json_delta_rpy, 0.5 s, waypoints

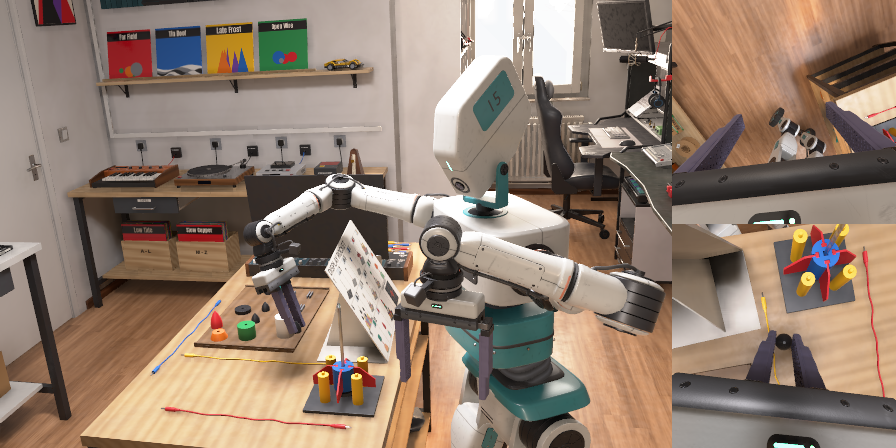R 492 -219 129, -24 24 -94, 74 67 -1, 25. L 365 393 283, 0 0 -100, 70 -71 0, 128. Base. Camera 780 1282 890, -25 -92 -31, -96 29 -7

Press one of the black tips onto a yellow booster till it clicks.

{"right": {"position": {"x": -49.3, "y": 99.5, "z": -1.1}, "rotation": {"roll": 0.4, "pitch": 0.1, "yaw": 3.4}, "grip": 0.00}, "left": {"position": {"x": -0.3, "y": 0.0, "z": -0.5}, "rotation": {"roll": 0.0, "pitch": 0.0, "yaw": -0.5}}, "base": {"forward": -0.1, "left": 0.0, "turn_left": 0.0}}
